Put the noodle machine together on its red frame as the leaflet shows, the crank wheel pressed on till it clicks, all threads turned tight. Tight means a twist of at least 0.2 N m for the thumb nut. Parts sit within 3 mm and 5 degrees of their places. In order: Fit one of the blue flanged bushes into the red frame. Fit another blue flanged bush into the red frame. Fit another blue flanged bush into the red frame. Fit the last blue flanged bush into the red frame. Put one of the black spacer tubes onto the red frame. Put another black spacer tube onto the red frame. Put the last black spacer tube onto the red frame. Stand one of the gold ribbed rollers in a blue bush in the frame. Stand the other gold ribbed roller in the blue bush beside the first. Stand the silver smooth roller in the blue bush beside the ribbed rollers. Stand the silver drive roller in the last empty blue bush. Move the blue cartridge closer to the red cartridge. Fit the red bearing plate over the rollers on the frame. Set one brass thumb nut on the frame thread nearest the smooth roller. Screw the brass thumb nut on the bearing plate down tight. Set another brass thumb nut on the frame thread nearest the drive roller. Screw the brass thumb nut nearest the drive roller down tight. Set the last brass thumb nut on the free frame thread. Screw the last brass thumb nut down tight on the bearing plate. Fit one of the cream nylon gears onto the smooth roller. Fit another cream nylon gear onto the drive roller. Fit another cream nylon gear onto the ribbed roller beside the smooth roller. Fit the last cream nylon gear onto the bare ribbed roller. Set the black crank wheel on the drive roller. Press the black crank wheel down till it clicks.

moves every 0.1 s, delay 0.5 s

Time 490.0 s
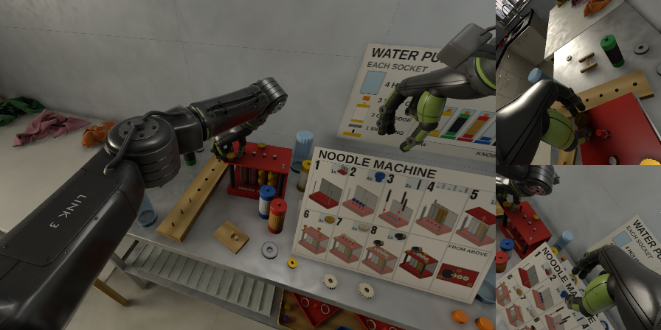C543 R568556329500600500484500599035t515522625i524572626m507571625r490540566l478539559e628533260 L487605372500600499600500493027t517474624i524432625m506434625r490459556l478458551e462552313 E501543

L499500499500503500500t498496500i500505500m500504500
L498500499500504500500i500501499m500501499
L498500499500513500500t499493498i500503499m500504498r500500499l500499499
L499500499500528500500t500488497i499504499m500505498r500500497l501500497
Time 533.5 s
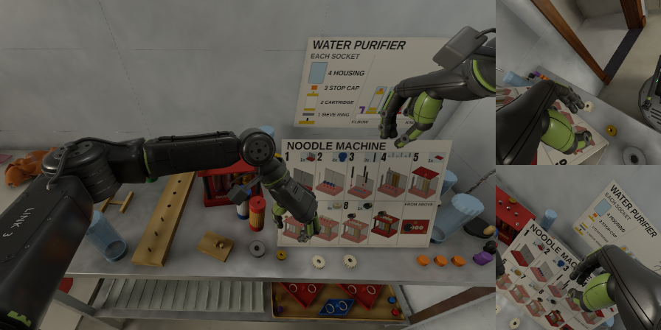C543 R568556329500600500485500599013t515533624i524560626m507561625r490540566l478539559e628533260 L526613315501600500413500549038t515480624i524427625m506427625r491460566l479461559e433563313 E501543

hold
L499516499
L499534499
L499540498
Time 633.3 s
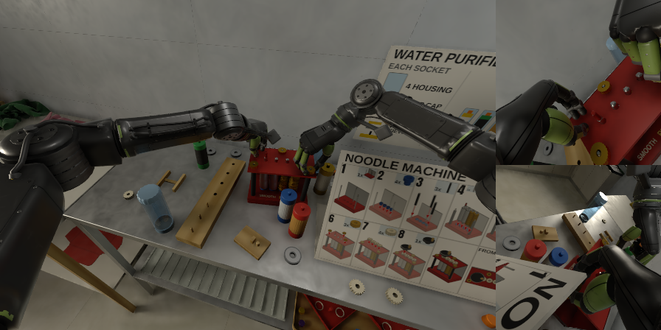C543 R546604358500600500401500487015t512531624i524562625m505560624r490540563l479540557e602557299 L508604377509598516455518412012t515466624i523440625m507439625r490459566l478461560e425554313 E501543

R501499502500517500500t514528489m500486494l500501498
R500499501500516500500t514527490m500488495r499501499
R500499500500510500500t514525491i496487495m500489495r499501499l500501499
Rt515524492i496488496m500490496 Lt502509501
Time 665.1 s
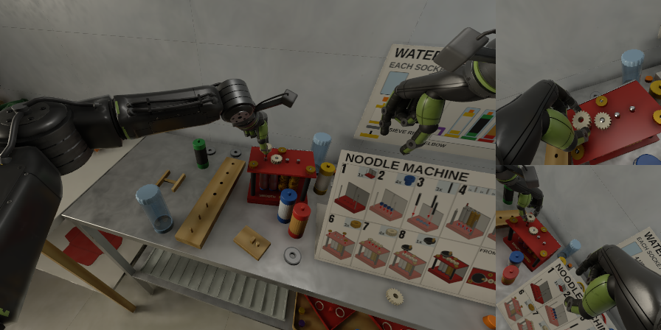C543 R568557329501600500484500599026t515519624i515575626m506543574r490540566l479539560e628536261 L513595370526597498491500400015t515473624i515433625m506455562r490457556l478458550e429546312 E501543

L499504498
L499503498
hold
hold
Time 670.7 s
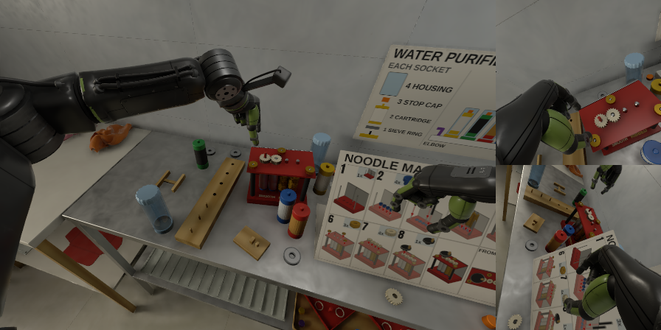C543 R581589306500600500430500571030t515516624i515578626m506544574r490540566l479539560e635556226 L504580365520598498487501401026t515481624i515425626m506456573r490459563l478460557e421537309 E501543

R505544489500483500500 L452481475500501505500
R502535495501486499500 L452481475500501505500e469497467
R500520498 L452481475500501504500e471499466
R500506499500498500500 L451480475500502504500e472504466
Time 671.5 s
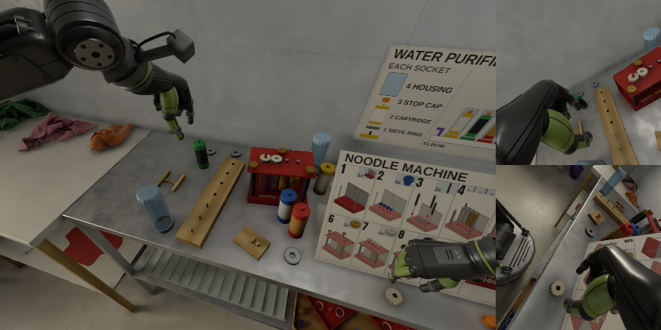C543 R590629291500600500404500527030t515516624i515578626m506544574r490540566l479539560e634559220 L465562345509600500484501401026t515481624i515425626m506456574r490460566l479461560e390531286 E501543

L487511494
L496504498500500501500
hold
hold
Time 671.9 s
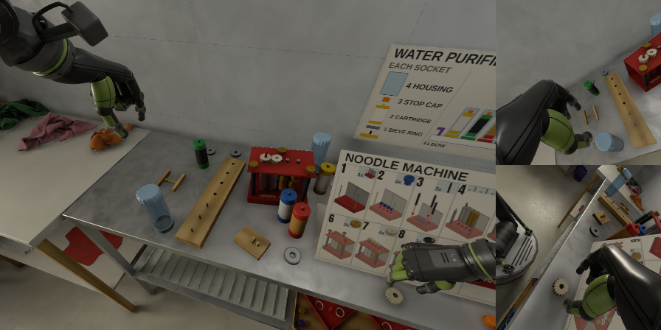C543 R590631291500600500403500525030t515516624i515578626m506544574r490540566l479539560e635559221 L445554335503600500482501402026t515481624i515425626m506456574r490460566l479461560e379533272 E501543

hold
hold
R499499500 L499499500
R498499500 L499500500
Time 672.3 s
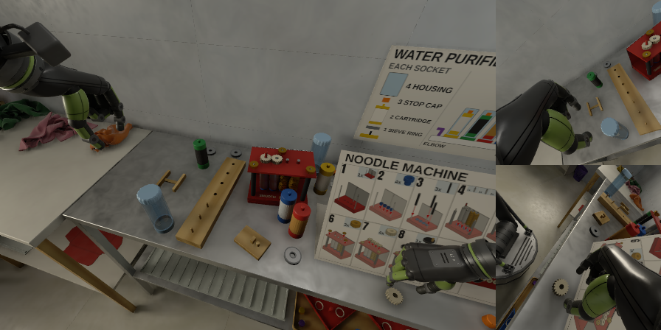C543 R590631291500600500403500525030t515516624i515578626m506544574r490540566l479539560e635559222 L438557331501600500481500402026t515481624i515425626m506456574r490460566l479461560e375537266 E501543

R498499500 L500500500
hold
hold
hold
R499508497
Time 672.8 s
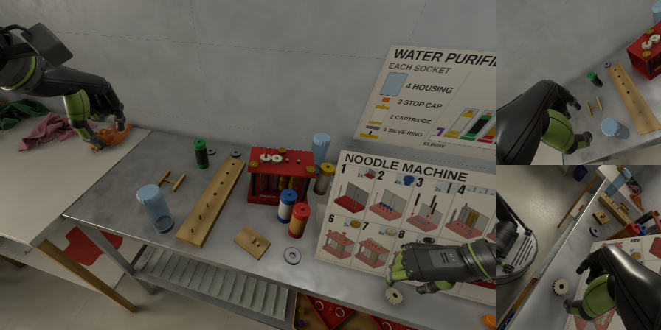C543 R590631291500600500403500525030t515516624i515578626m506544574r490540566l479539560e635559222 L438557331500600500481500402026t515481624i515425626m506456574r490460566l479461560e375537266 E501543

R498517495
R498520496
R498519498
R499517499
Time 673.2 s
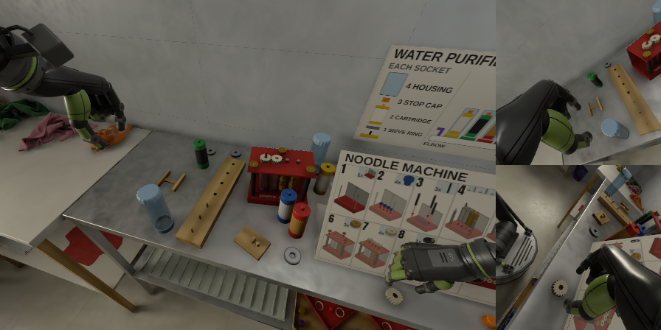C543 R589631292500600500403500525030t515516624i515578626m506544574r490540566l479539560e635559222 L438557331500600500481500402026t515481624i515425626m506456574r490460566l479461560e375537266 E501543

R499515500
R500509499
R500503499
hold
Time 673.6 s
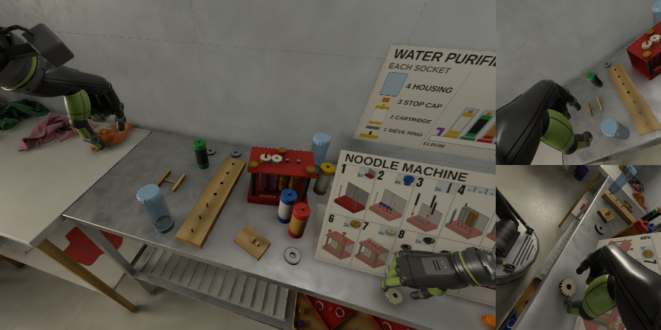C543 R589638290500600500403500525030t515516624i515578626m506544574r490540566l479539560e635558223 L438557331500600500481500402026t515481624i515425626m506456574r490460566l479461560e375537266 E501543

hold
R501501498t500506500i500495500
R502499497t500512500i500488500
Rt500512500
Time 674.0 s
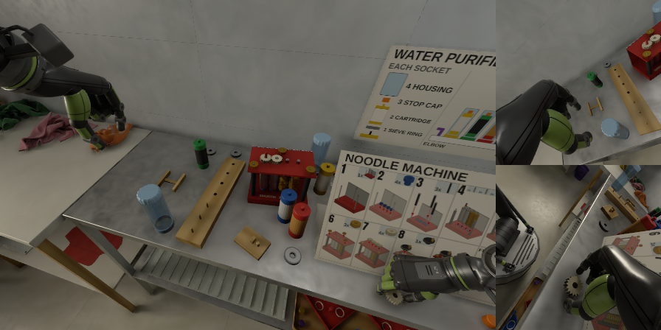C543 R589642290500600500403500525029t515516624i515577625m506544574r490540566l479539560e636558227 L438557331500600500481500402026t515481624i515425626m506456574r490460566l479461560e375537266 E501543

R501499499t500503499i500496499
Rt501510498i501490497m500500498r500501498l500500498
Rt502517495i503483495m500500497r500500497
Rt502519495i503482495m500500497l501500497
Rm500500497r500500497
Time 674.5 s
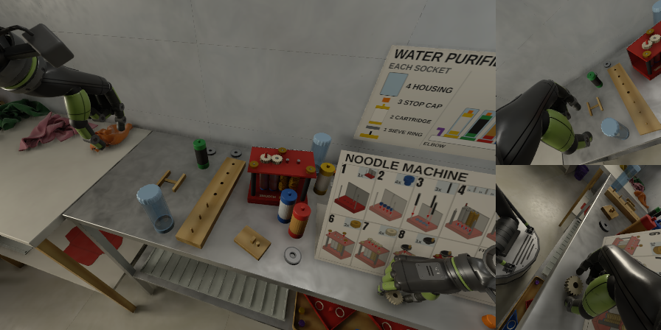C543 R589642290500600500403500525023t515521624i515574626m506544574r490540566l479539560e635558226 L438557331500600500481500402026t515481624i515425626m506456574r490460566l479461560e375537266 E501543

Rm500500497r500500497l501501497
Rt502518495m500500497r500500497
Rm500500497r500500497l500500498
Rm500500497r500500497l500500498
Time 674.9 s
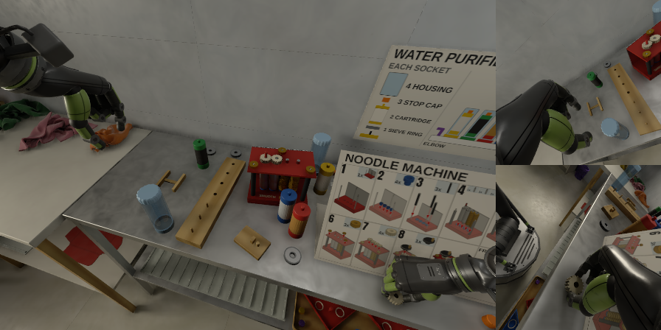C543 R589642290500600500403500525014t515527624i516567625m506544572r490540565l479539558e635558226 L438557331500600500481500402026t515481624i515425626m506456574r490460566l479461560e375537266 E501543

R500496499
R500483499500501500500t503518495m500500497r499501498l500501498
R500467500500504500500
R500455500500509500500
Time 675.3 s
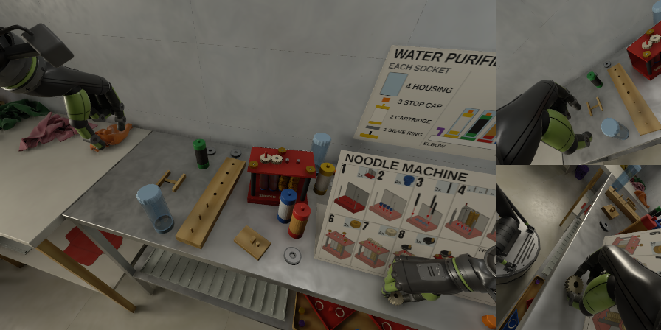C543 R589642290500600500403500525013t515527624i516567625m506544569r491540561l479540555e635558226 L438557331500600500481500402026t515481624i515425626m506456574r490460566l479461560e375537266 E501543

R499449499500514500500m500501498r500501499l500501499
R499446499500516499500
R499446499500516500500
R500445500500517500500r500501499
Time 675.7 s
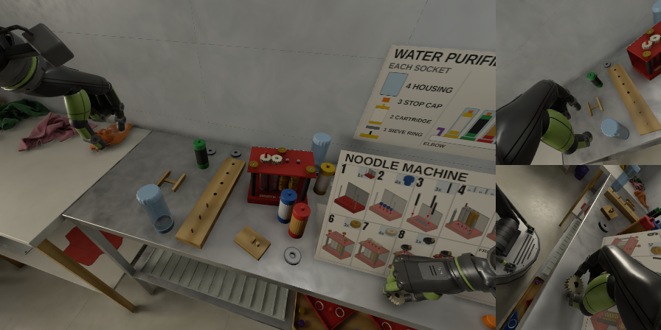C543 R589639289500600500403500526013t515527624i516567625m506544565r490540558l479540553e635558224 L438557331500600500481500402026t515481624i515425626m506456574r490460566l479461560e375537266 E501543

R500446500500517500500
R499446500499516500500e499504495
R499446500499516501500e501504503
R498446502500516500500e504502510
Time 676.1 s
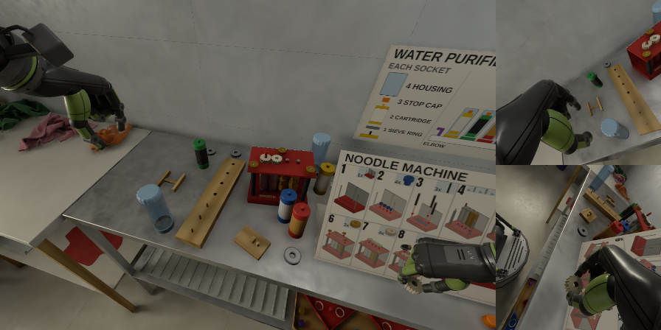C543 R589619290500600500410500543014t515527624i516567625m506545563r490541557l478541551e632558212 L438557331500600500481500402026t515481624i515425626m506456574r490460566l479461560e375537266 E501543

R496447505500516500500
R491449511500516500500
R485454519499516501500
R477464528500517501500
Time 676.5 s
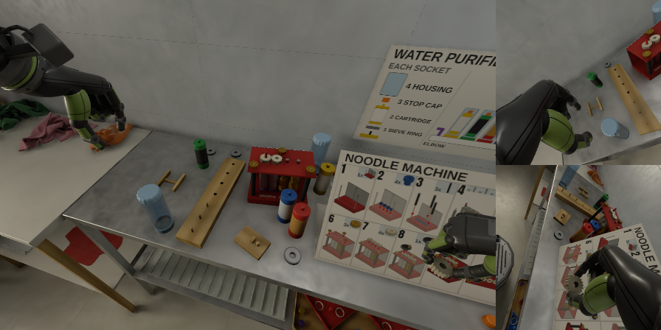C543 R589595290500600500423500564014t515527624i516567625m506545562r490542556l478541551e631559206 L438557331500600500481500402026t515481624i515425626m506456574r490460566l479461560e375537266 E501543

R472474536500517501500
R469484540500516500500
R467492541500516500500
R466497542500517500500
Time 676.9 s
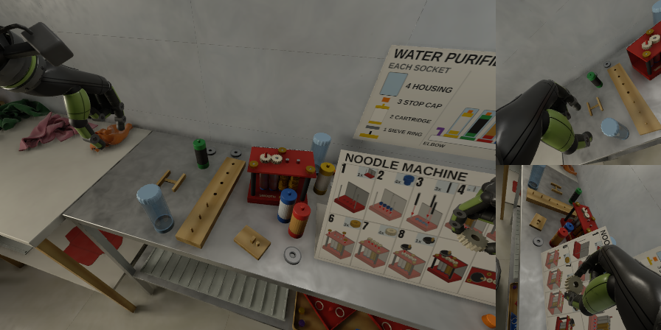C543 R587573292501600501440500580014t515527624i516567625m506545562r490542556l478541551e633558214 L438557331500600500481500402026t515481624i515425626m506456574r490460566l479461560e375537266 E501543

R466499541500517501500e482482559
R466500541501516501500
R467499540501516500500
R466500540501516500500
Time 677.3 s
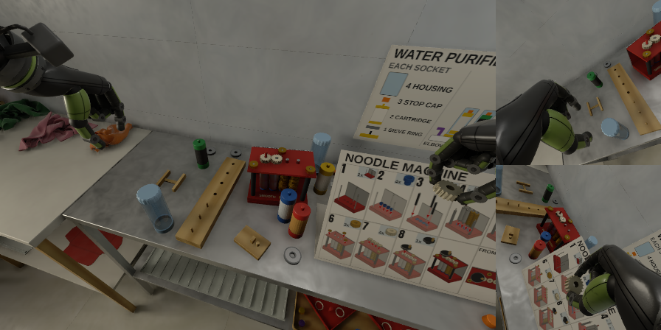C543 R577561306500600500461500592014t515527624i516567625m506545562r490542556l478541551e635550240 L438557331500600500481500402026t515481624i515425626m506456574r490460566l479461560e375537266 E501543

R467500541501516500500t503518494i501483495r500501500
R467500541500516500500
R468500541500517500500
R468504540501517500500
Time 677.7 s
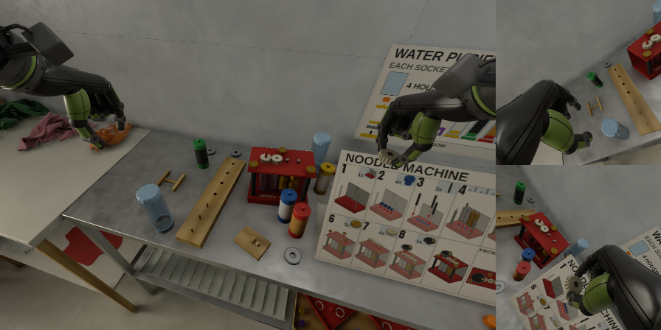C543 R562560324500600500485500599014t515527624i516567625m506545562r490542556l478541551e628542266 L438557331500600500481500402026t515481624i515425626m506456574r490460566l479461560e375537266 E501543

R469510539501516500500e455494531
R472521535500516500500e458500526
R477530530501516500500e461508523
R484541522501516500500e470517518
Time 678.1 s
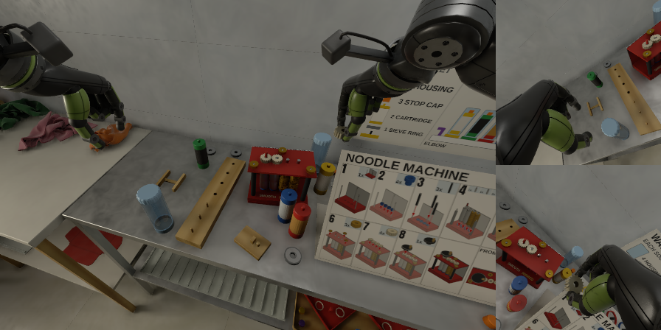C543 R548560342500600499509501600013t516528624i515567625m506545562r490543556l478541551e612537288 L438557331500600500481500402026t515481624i515425626m506456574r490460566l479461560e376537266 E501543

R491549514501516501500e478522514
R497552506500516501500e485524510
R500550501500516500500
R501544499500512500500t500517495i503482495
